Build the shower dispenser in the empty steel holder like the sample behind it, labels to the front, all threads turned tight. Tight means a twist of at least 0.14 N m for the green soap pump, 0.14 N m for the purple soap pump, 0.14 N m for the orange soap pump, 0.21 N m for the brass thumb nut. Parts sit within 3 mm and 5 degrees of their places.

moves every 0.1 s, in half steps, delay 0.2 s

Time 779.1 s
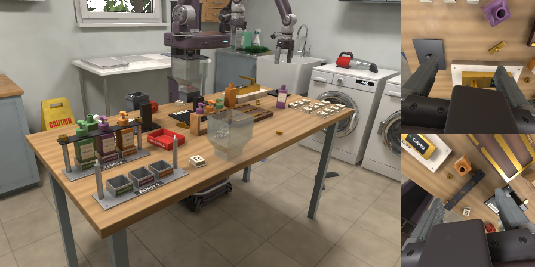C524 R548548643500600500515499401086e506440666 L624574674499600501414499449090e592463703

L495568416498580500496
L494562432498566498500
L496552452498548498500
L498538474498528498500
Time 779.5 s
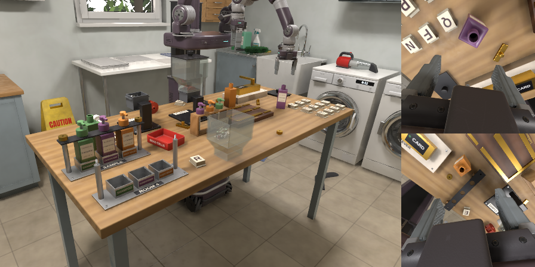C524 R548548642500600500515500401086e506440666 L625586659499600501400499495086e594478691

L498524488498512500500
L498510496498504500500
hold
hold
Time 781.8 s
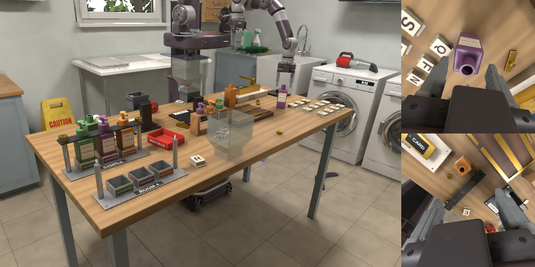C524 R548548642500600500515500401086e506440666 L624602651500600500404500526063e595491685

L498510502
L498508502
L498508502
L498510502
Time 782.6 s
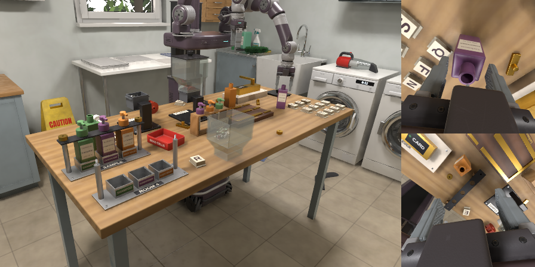C524 R548548643500600500515500401086e506440666 L624607651500600500404500526063e595495684

L500510502
L500510502
L498508502
L498504500
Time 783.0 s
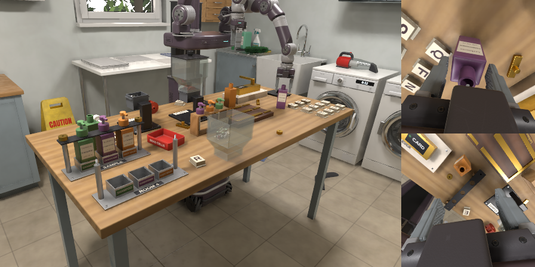C524 R548548642500600500515500401086e506440666 L624610651500600500404500526063e596497684

hold
hold
L498498502500500500481
hold
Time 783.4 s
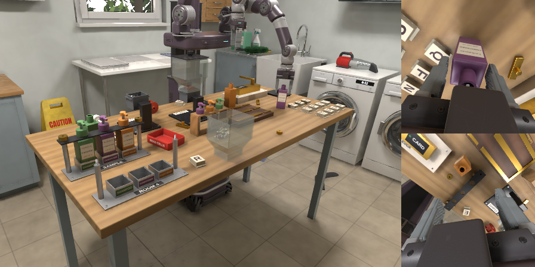C524 R548548642500600500515500401086e506440666 L624611650500600500404500526063e596499684

hold
hold
L498498502500500500494
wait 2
R498510502500498500500 L498486502
R498524504500494500500 L498470502500502500500
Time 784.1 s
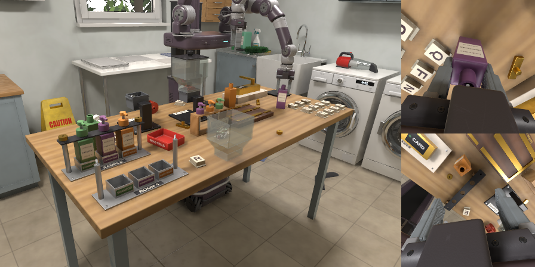C524 R548548642500600500515500401086e506440666 L624611651500600500404500526050e596499684

R498548508500488500500 L500444500500504500500
R498572510500484500500 L498422500500506500500
R498598514500478500500 L498394500500508500500
R498614514498472498500 L498376502500510500500
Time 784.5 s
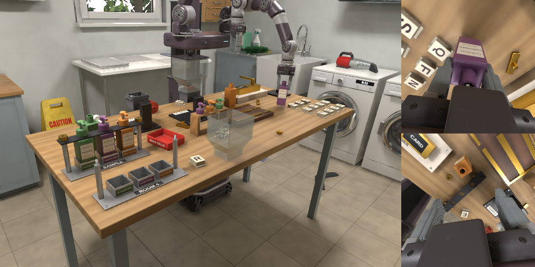C524 R548555643500600500520500402086e509442664 L624603651500600500404500528050e595494685

R498624516498470498500 L498366502500510500500
R498624516500470498500 L498366504502510500500
R498610514500474498500 L498382502502510502500
R498590512498480498500 L498402502502508502500
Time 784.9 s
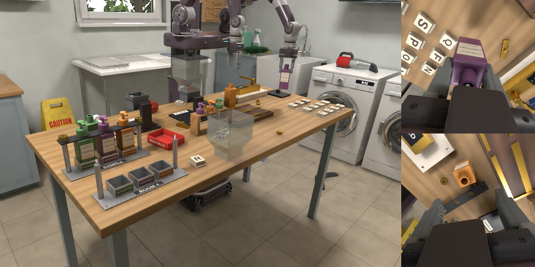C524 R549576646500600500536500407086e523455659 L624582651500600499406501533050e591476690

R500560510498486498500 L498434502
R498536506500490498500 L498458502500502500500
R498516502 L498478500500502500500
hold
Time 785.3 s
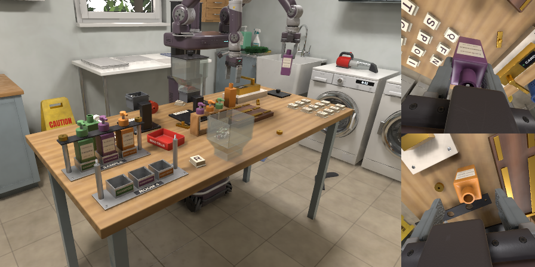C524 R549596648500600500551500414086e534470655 L624561651500600500408500539050e587464695

hold
hold
R498500502500500500490
R496504500
R494508498500498500500
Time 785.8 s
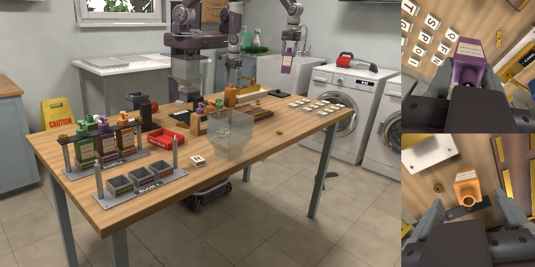C524 R549598648500600500552500414086e535472655 L624560651500600500408500539050e587463695

R494510498
R494510498500496500487
R496510500
R498510500
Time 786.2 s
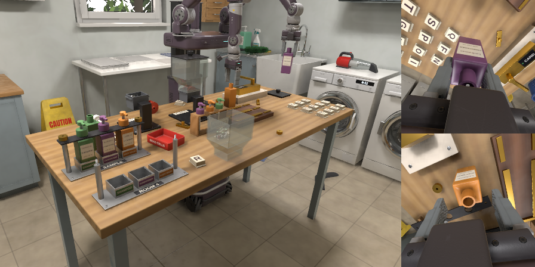C524 R548599648500600500553500415076e536473654 L624560651500600500408500539050e587463695

R498510502
R498510502
R498510502
R498510500
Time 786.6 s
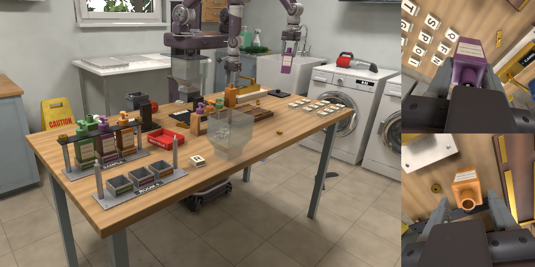C524 R548602648500600500554500416063e537475653 L624560651500600500408500539050e587463695

R498510500
R498510500
R498510500
R498512502
